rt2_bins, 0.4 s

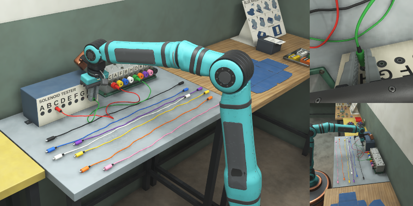R 782 -19 65, 16 -4 -99, 25 97 0, 12. Camera -126 1131 865, 41 -77 -49, -86 -50 6

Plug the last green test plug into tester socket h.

0 137 126 128 128 128 128 254
